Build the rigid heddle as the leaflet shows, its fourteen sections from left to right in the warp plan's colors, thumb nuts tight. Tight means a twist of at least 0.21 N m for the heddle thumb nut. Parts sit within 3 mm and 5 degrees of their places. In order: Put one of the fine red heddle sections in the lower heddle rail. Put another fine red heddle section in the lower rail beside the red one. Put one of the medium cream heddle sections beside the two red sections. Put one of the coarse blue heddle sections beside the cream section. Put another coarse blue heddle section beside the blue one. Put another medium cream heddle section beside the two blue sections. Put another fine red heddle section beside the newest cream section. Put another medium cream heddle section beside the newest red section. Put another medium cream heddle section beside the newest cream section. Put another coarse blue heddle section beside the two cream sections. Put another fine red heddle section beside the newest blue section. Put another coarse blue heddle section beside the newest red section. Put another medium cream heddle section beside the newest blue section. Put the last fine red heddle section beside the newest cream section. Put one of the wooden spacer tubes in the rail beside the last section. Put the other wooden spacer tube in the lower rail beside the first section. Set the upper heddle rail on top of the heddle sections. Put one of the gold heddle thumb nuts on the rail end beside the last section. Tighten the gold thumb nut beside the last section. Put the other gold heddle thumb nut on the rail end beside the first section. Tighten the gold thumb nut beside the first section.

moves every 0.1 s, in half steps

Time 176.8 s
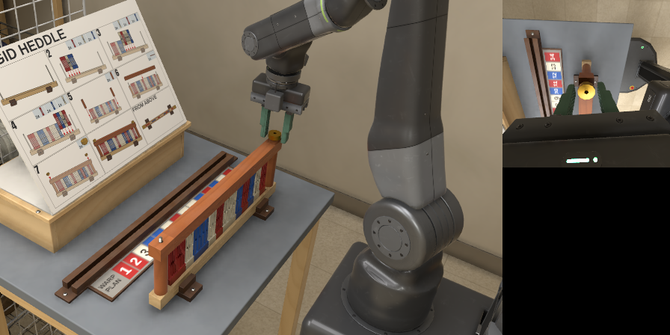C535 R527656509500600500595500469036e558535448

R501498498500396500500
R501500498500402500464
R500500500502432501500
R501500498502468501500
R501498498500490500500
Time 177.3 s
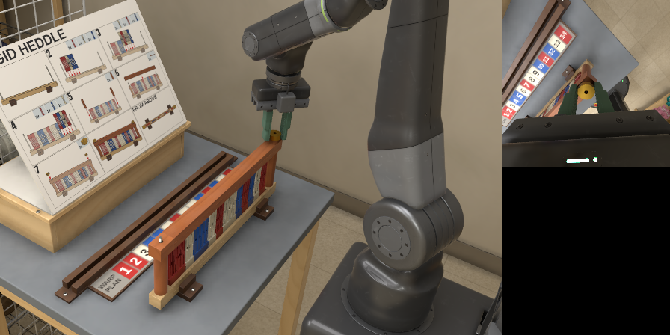C535 R527656509500600500596500529027e558535448

hold
hold
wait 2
R501498498500542500500
R501498498500586500500
R501498498500604500500
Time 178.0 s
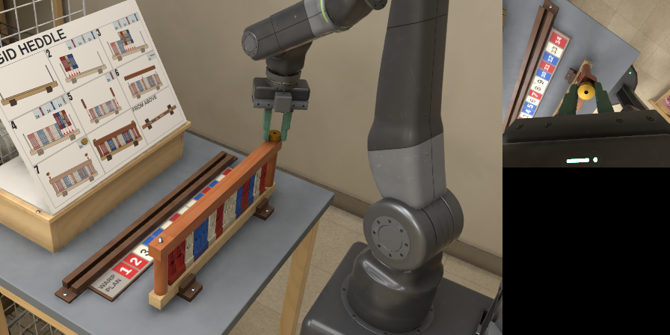C535 R527656509500600500600500499027e558535448

R501498498500604500500
R501498498500604500500
R501498498500606500500
R501498498500606500500
R501498498500604500500
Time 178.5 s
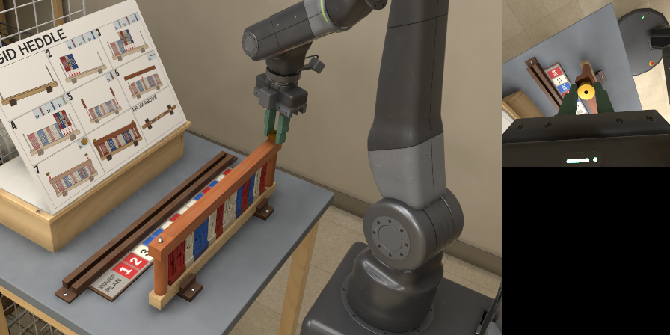C535 R527657509500600500555500417027e558535448

R501498498500604500500
R501498498500606500500
R501498498500606500500
R501498498500604500500
R501498498500604500500
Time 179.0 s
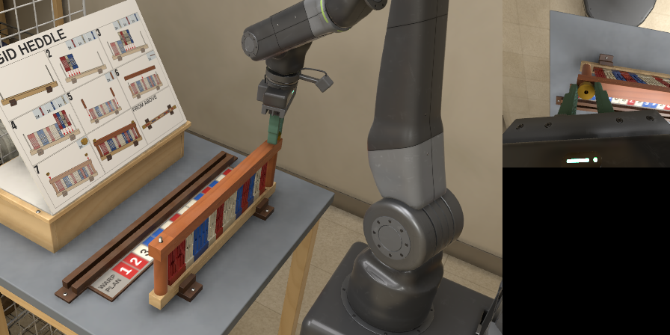C535 R527657509500600500462500407027e557535448

R501498498500606500500
R501498498500606500500
R501498498500604500500
R501498498500604500500
R501498498500604500500
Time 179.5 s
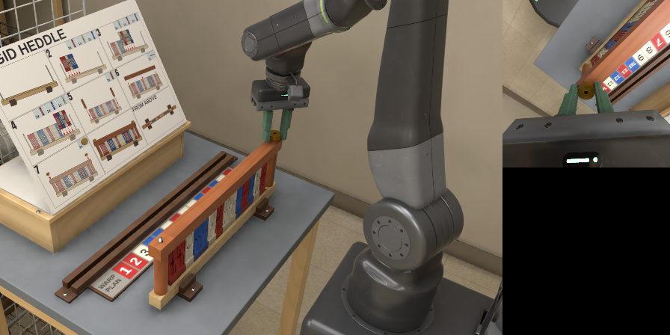C535 R527657509500600500402500479027e557535448

R501498498500606500500
R501498498500606500500
R501498498500604500500
R501498498500604500500
R501498498500606500500
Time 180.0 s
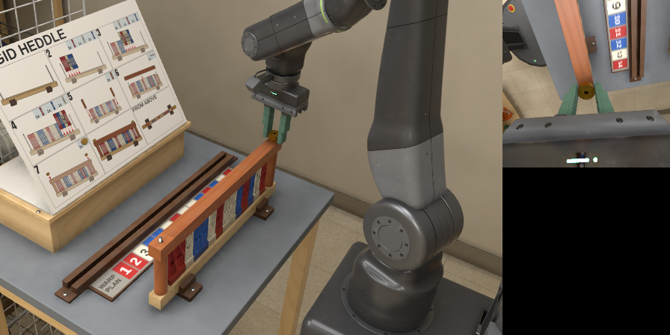C535 R527657509500600500421500561027e557535448

R501498498500606500500
R501498498500604500500
R501498498500604500500
R501498498500606500500
R501496498500600500510
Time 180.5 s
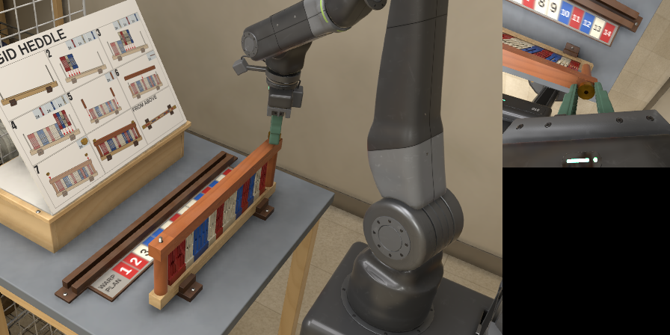C535 R527657509500600500507500600027e557535448

R501496498500566500509
R501496498500532500500
hold
hold
R501500498500500500500
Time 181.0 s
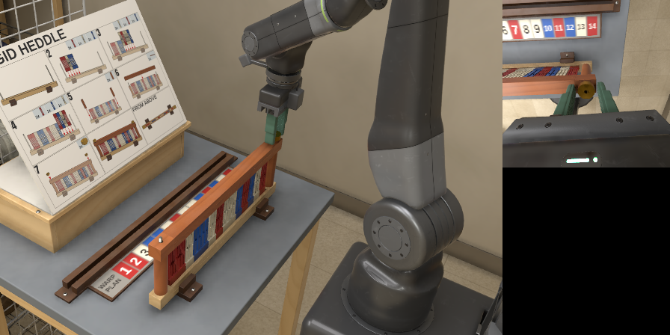C535 R527656509500600500547500588036e558535448

hold
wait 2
R501498498500456500500
R501498498500414500500
R500500500502396501500
R500500500502396501500
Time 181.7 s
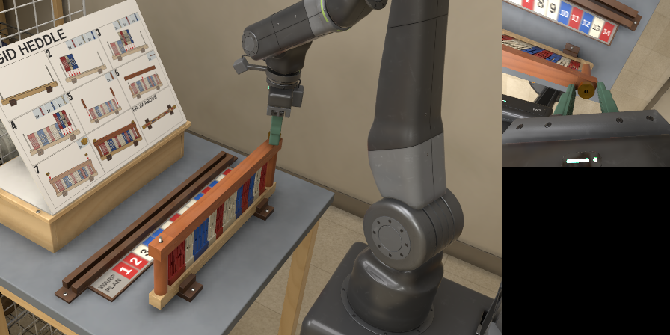C535 R527656509500600500499500600036e558535448

R501498498500396500500
R501498498500396500500
R501500498500394500500
R501500498500394500500
R501500498500396500500
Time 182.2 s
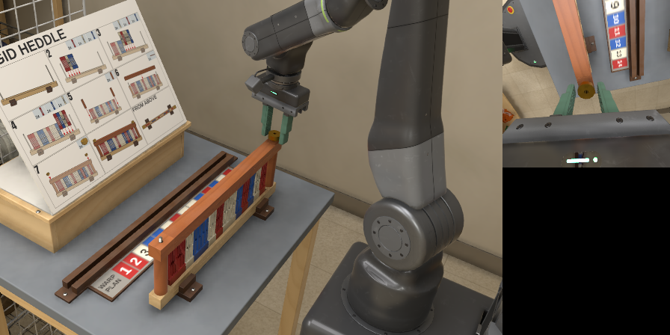C535 R527656509500600500416500555036e558535448

R501498498500396500500
R501498498501396498500
R501498498501396498500
R499500497500394500500
R501500498500394500500
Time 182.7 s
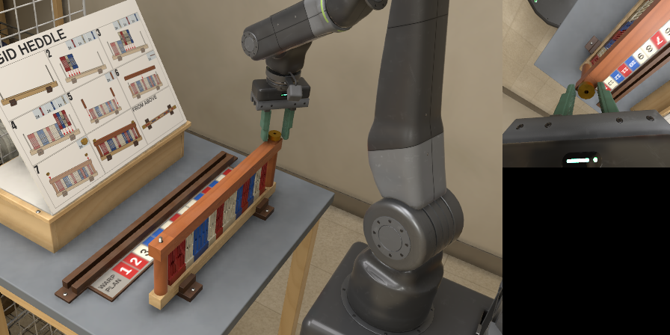C535 R527656509500600500407500462036e558535448

R500500500500396500500
R500498500500396500500
R501498498500396500500
R501498498500396500500
R501500498500394500500
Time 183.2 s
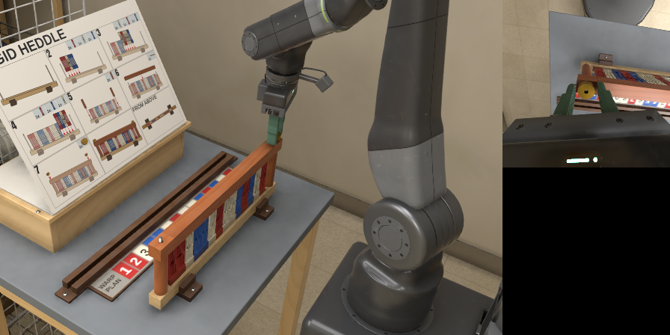C535 R527656509500600500469500405036e558535448

R501500498500394500500
R501500498500396500500
R501498498502396501500
R500498500502396501500
R501498498500396500500
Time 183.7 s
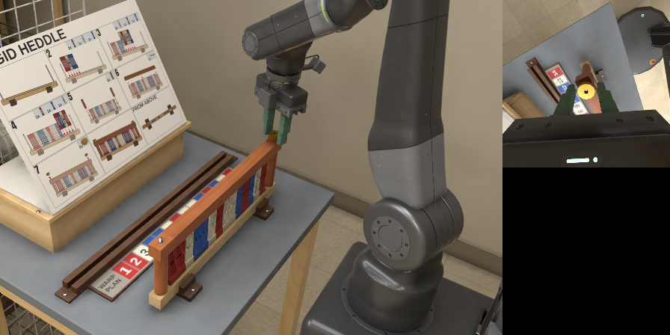C535 R527656509500600500569500428036e558535448

R501500498500394500500
R501500498500394500500
R501500498500396500500
R498498499500402500464
R500498500502432501500
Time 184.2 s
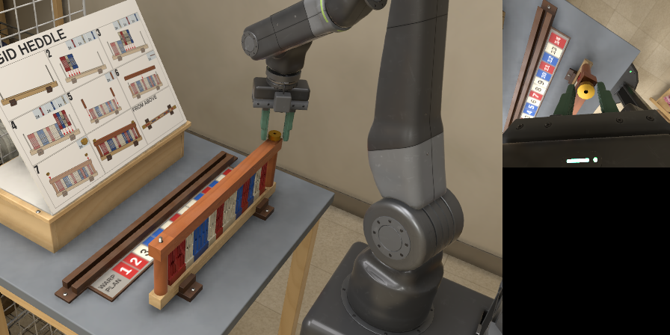C535 R527656509500600500599500515036e557535448

R501500498502468501500
R501500498500490500500
hold
hold
hold
hold
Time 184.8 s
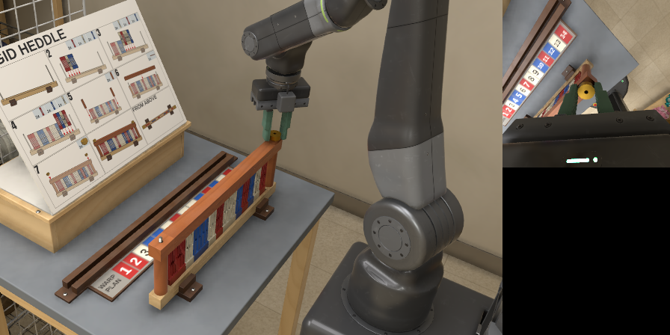C535 R527656509500600500596500529027e558535448

R501500498500544500500
R501500498500586500500
R501500498500604500500
R501500498500604500500
R501500498500604500500
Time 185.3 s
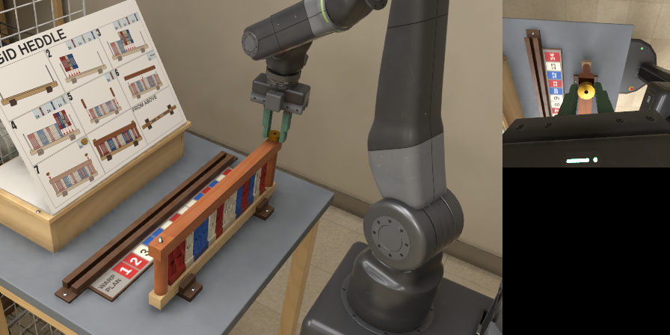C535 R527656509500600500588500452027e558535448

R499500497500604500500
R499498497500606500500
R499498497500606500500
R499498497500604500500
R499498497500604500500
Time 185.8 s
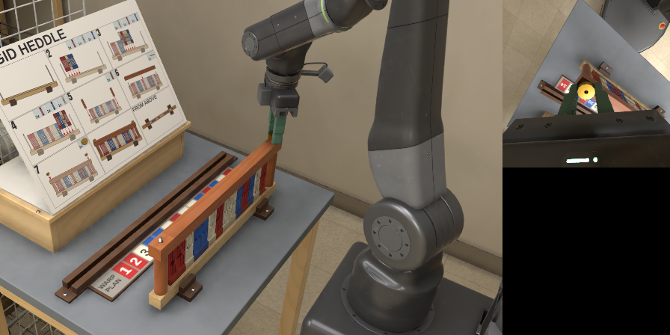C535 R527656509500600500510500401027e558535448

R499498497500606500500
R499498497500606500500
R498498499500604500500
R500498500500604500500
R500498500500604500500
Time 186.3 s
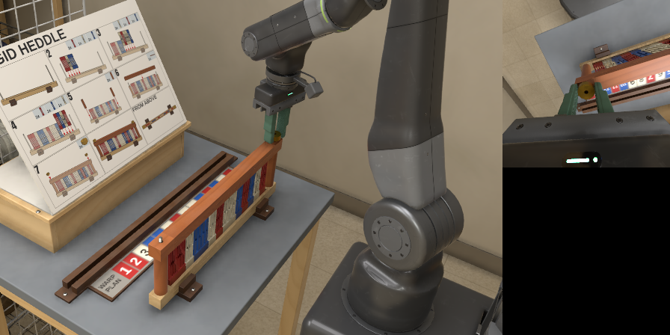C535 R527656509500600500423500436027e557535448

R500498500500606500500
R500498500502606501500
R500498500502604501500
R500498500500604500500
R500498500500606500500
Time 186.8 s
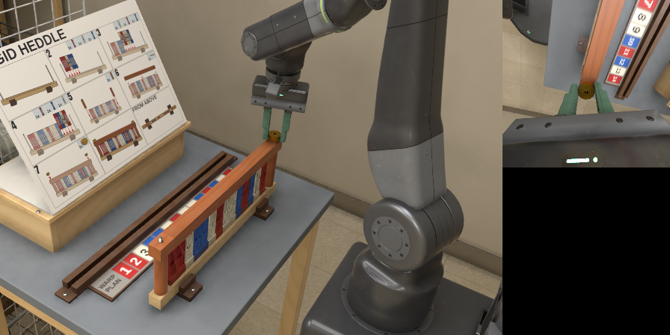C535 R527657509500600500402500518027e557535448

R500498500500606500500
R500498500502604501500
R501498498502604501500
R501498498500604500500
R501498498500606500500
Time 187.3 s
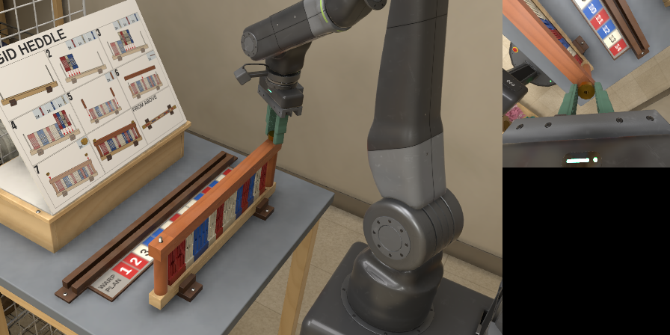C535 R527657509500600500459500591027e557535448

R501498498500606500500
R501498498500604500500
R501498498500598500510
R501498498500568500509
R501498498500532500500
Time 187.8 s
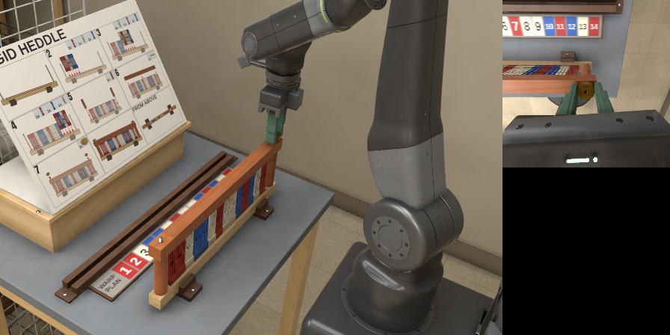C535 R527657509500600500545500589027e557535448

R501498498500510500500
hold
hold
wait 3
R501498498500458500500
R501498498500414500500
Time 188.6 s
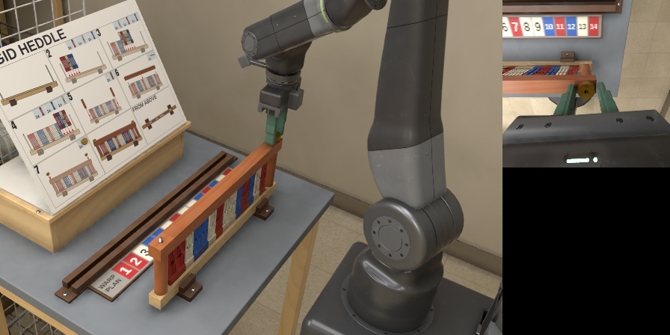C535 R527656509500600500536500593036e557535448

R501500498502396501500
R501500498500396500500
R501498498500396500500
R500498500500396500500
R501500498500394500500
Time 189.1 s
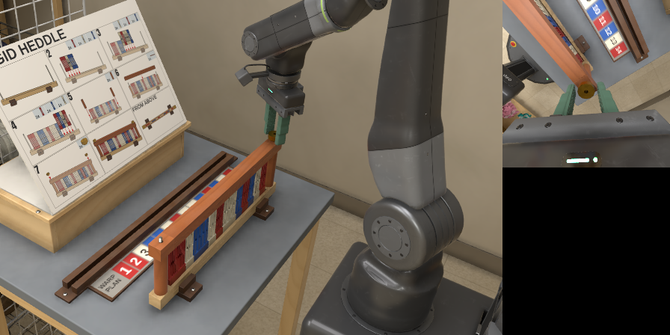C535 R527656509500600500452500588036e558535448

R501500498500394500500
R501500498500396500500
R501498498500396500500
R501498498500396500500
R501498498500396500500
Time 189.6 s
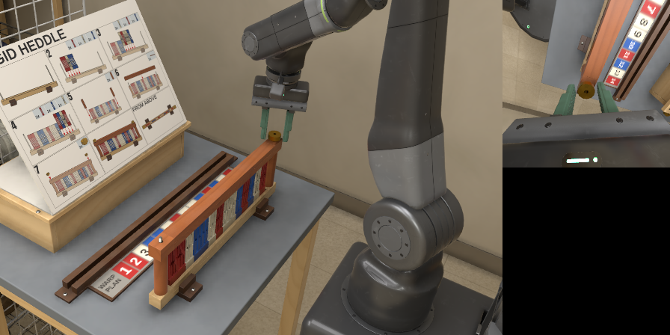C535 R527656509500600500400500500036e558535448

R501500498500394500500
R500500500500394500500
R500500500500396500500
R501498498500396500500
R501498498500396500500
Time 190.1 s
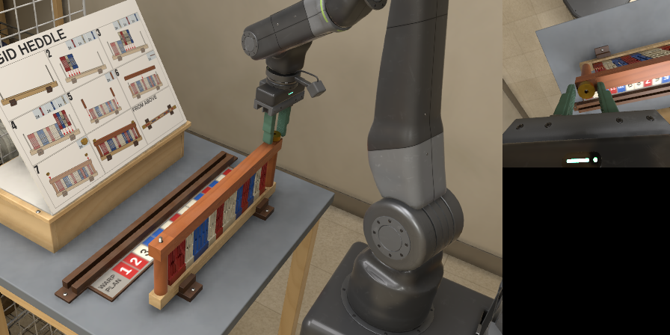C535 R527656509500600500444500417036e558535448

R501498498502396501500
R501500498502394501500
R501500498500394500500
R501500498500396500500
R500498500500396500500
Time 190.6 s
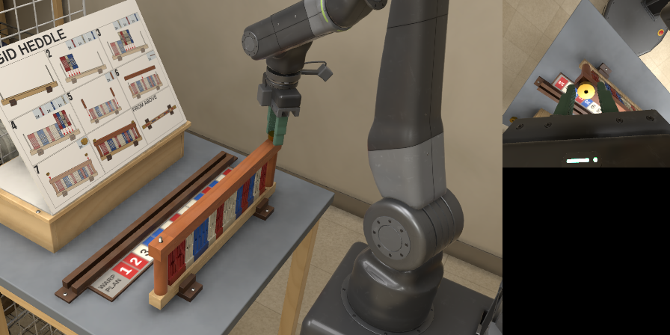C535 R527656509500600500536500407036e558535448

R501498498502396501500
R499500497502396501500
R501500498500394500500
R501498498501394498500
R500498500500396500500
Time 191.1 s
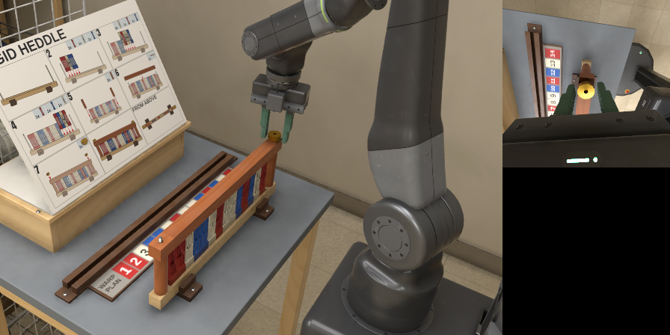C535 R527656509500600500595500469036e558535448

R501498498500402500464
R501500498500432500500
R501500498502468501500
R500500500502490501500
hold
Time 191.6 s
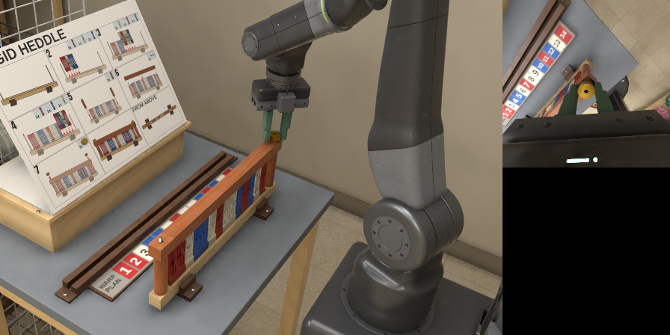C535 R527656509500600500596500529027e558535448

hold
hold
hold
R501498498500544500500
R501498498500586500500
R501498498500602500500
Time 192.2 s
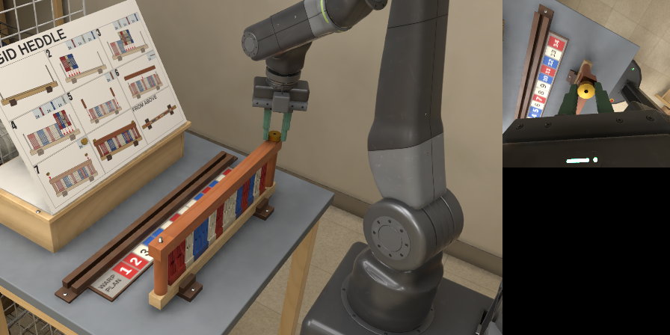C535 R527656509500600500599500489027e558535448

R501498498500604500500
R501498498500606500500
R501498498500606500500
R501498498500604500500
R501498498499604502500
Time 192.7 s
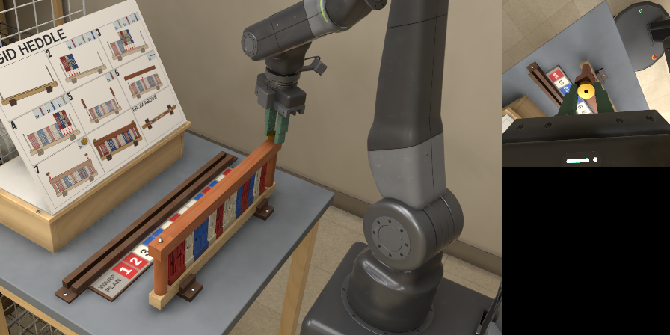C535 R527656509500600500547500412027e557535448

R501498498499604502500
R501498498500606500500
R501498498500606500500
R501498498500604500500
R501498498500604500500
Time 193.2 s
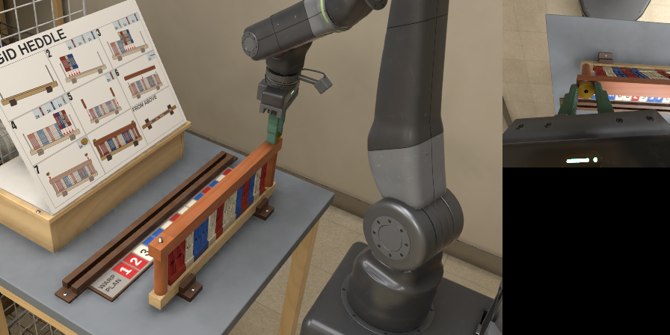C535 R527657509500600500454500411027e558535448

R501498498500604500500
R501498498500606500500
R501498498500606500500
R501498498500604500500
R501498498500604500500
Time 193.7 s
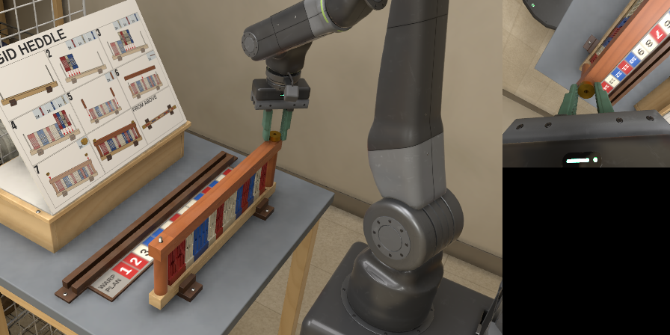C535 R527657509500600500401500488027e558535448

R501498498500606500500
R501498498500606500500
R501498498500604500500
R501498498500604500500
R501498498500604500500
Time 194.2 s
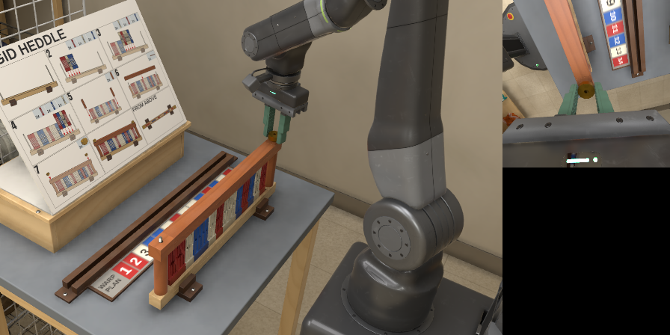C535 R527657509500600500427500569027e557535448

R501498498500606500500
R501498498500606500500
R501498498500606500500
R501498498500606500500
R501498498502600501500
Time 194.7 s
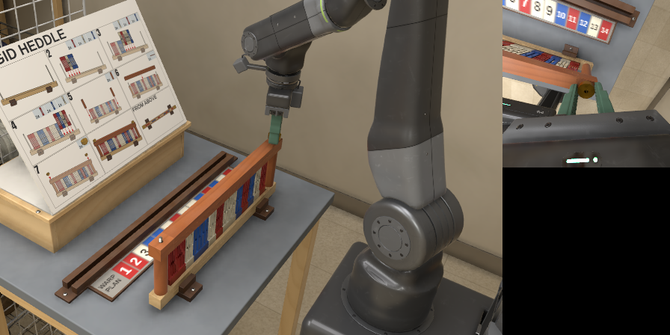C535 R527656509500600500524500597028e557535448

R501498498502564501500
R501498498500524500500
hold
hold
R500498500500502500517
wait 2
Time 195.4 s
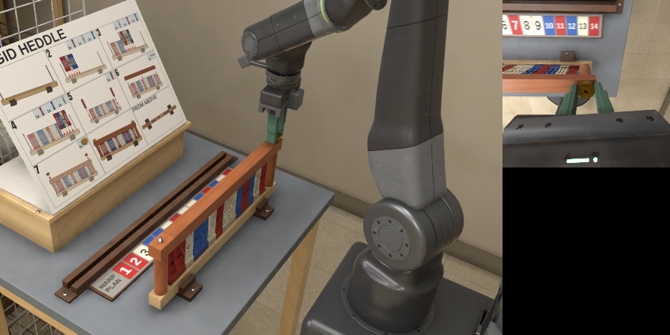C535 R527656509500600500542500591027e557535448

hold
hold
hold
R499490497500490500500
R499470497500472500500
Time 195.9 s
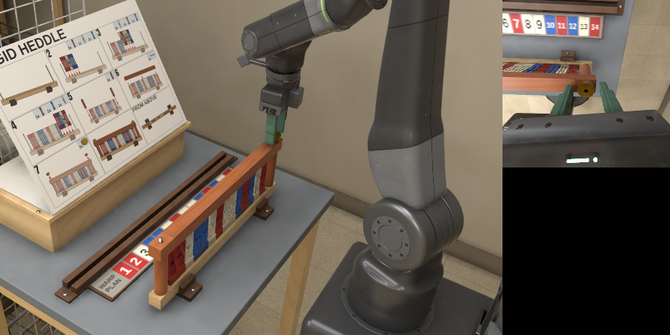C535 R527655509500600500537500593044e558535448

R498454499499454502500
R496446503499440502500
R485460517501432503500
R467488535501426507500
R451514552500422509500
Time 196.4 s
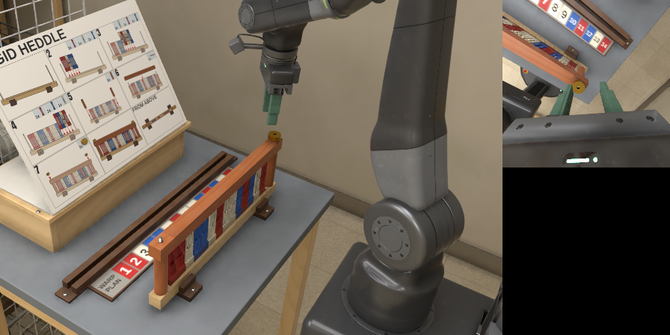C535 R522646514496600499478500598044e560534446

R441526564501416512500
R435530566504412513500
R435532566505410516500
R436532564508410515500
R437530567510410516500
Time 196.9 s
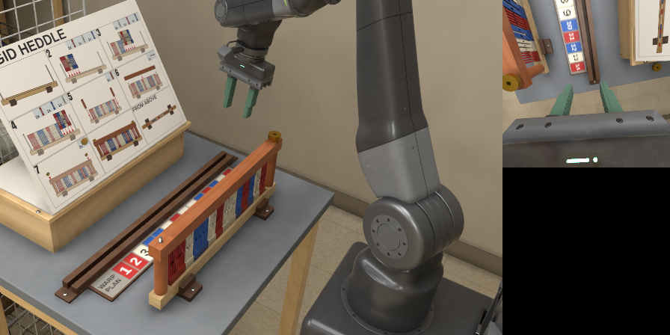C535 R505655532486599496414490551044e547543464

R438528565512412517500
R438530565515412519500
R436530564518412518500
R436528564520412519500
R436528564520414519500
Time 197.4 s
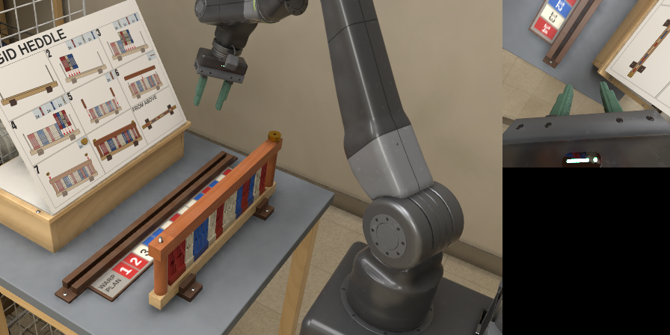C535 R489663549475597493406474478044e537556481

R438530565522414518500
R438530565526414520500
R436530564528416521500
R440532557528418521500
R445540546528418519500
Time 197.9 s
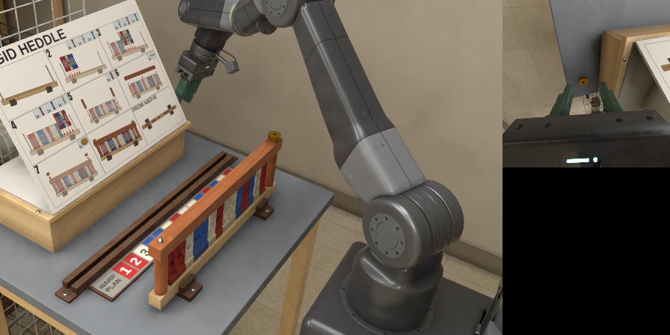C535 R471673567464593490463476410044e528574495

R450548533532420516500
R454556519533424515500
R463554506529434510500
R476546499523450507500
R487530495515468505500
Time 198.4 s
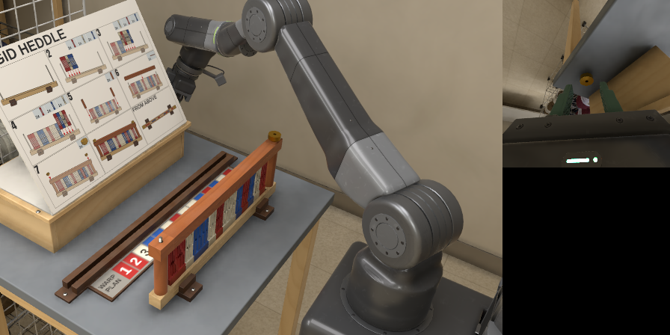C535 R461685571461591490519497402044e521589502

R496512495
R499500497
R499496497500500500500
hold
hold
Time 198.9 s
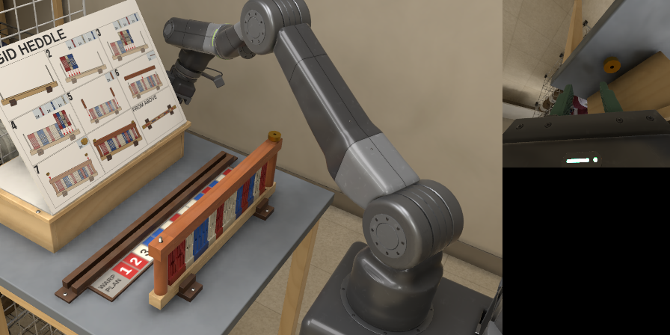C535 R460687571460591490525500403044e520590502

hold
hold
R508498493501492498500
R516498486505480496500
R525498477506468492500
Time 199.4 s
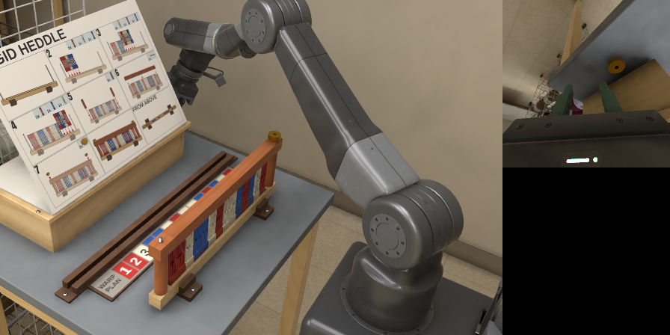C535 R463687570464592488534501406044e520590502

R533498470505456491500
R537498467505452491500
R536498469505452491500
R528498476504462493500
R518498482500476496500
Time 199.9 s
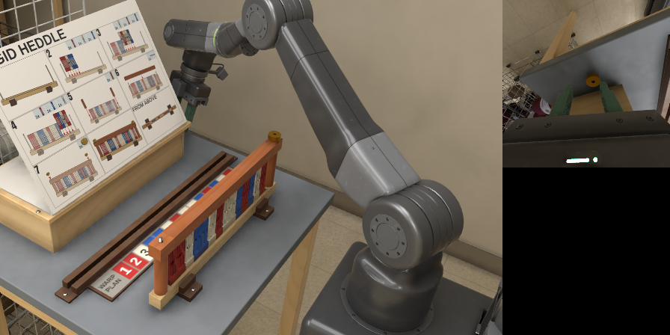C535 R470687563476595480566501425044e521587500

R509498491499488497500
R505498496500496500500
hold
R501496498
hold
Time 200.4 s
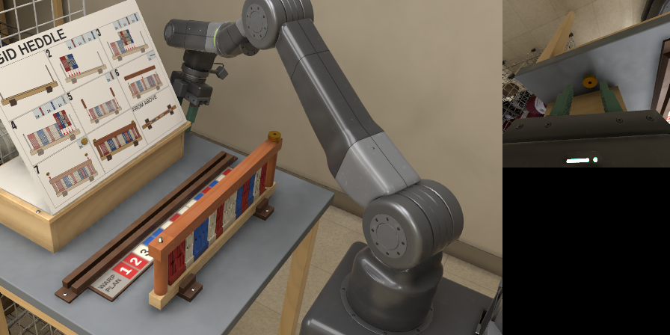C535 R472687562478595478570500428044e521587500

hold
R506498492
R510498489
R507498490
hold
hold
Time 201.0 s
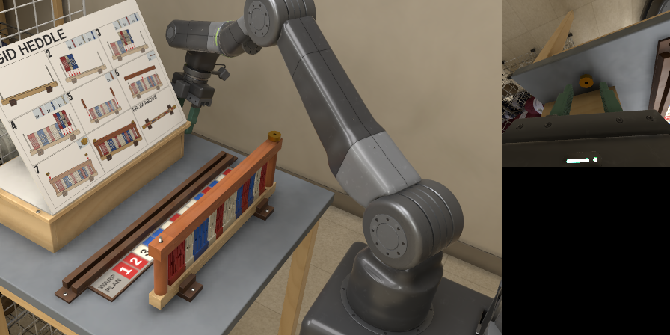C535 R473687561478595479570500428044e521586500

R501498498
R501500498
R498512495
R494528490
R492534489
R494530490
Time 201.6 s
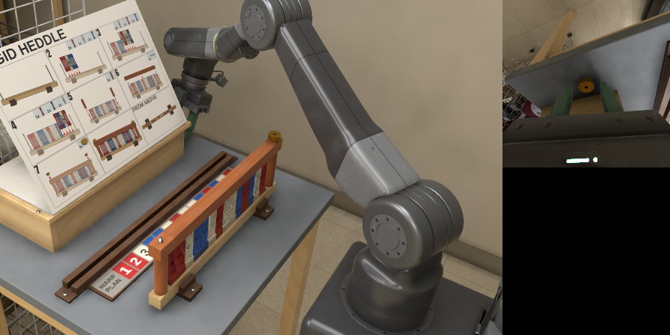C535 R472692560478595478570500428044e520588500

R497516492
hold
hold
R501498498500500500460
R501500498500500500460
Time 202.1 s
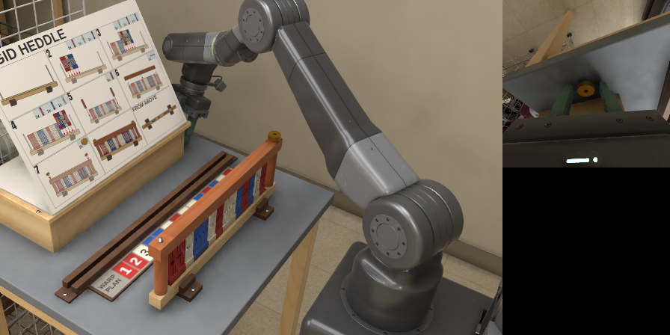C535 R471695559478595478570500428044e519589501

R501500498500500500460
hold
hold
R501496498500500500473
R501494498
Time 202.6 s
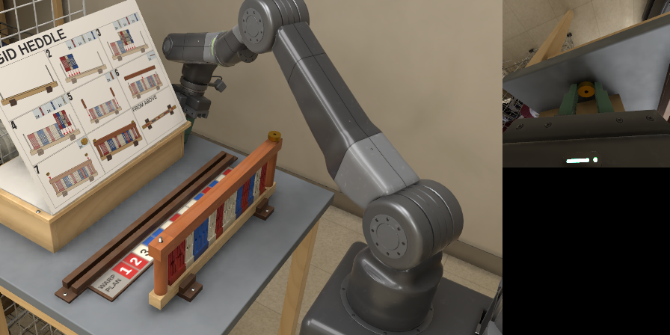C535 R471695559478595478570500428027e519589501

R502478496
R505456498501498498500
R521432502503488499500
R536416505504480500500
R547406499505474498500
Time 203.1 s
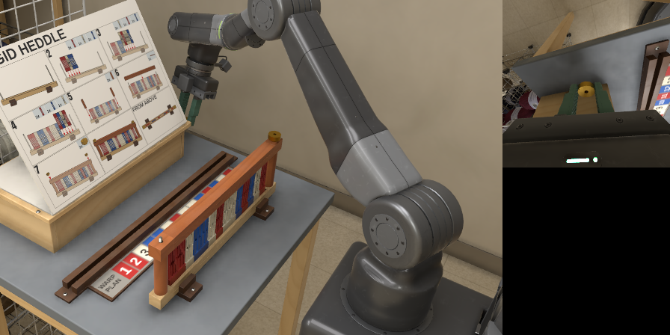C535 R477680560480596478577501436027e523582498

R549406487504470497500
R541418460504466497500
R529434434504464497500
R512454410504466497500
R502472395502468496500
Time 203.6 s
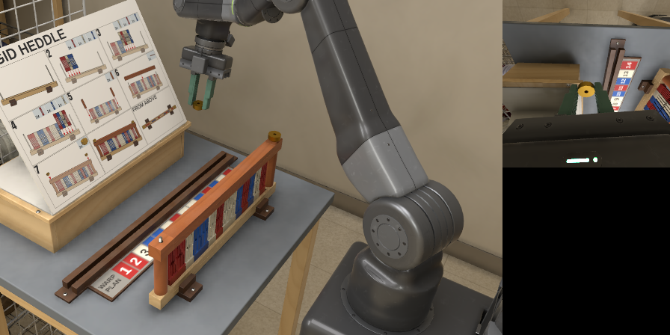C535 R484662545489597477592502462027e529564486

R497484391502470496500
R495486390501472498500
R495486390501472498500
R495486390501472498500
R495486390498472499500
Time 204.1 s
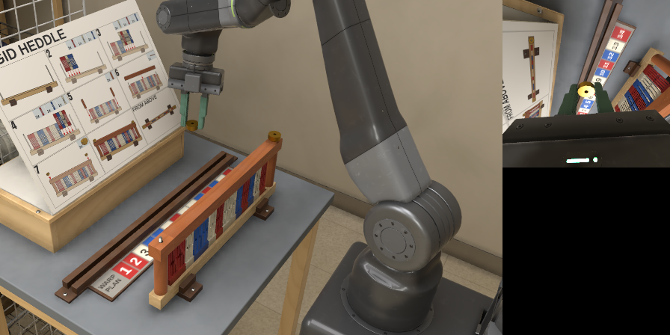C535 R483659519497597477599500485027e530552468

R495486390498472499500
R494486392498472499500
R494486392498472499500
R494486392498472499500
R495486390498472499500
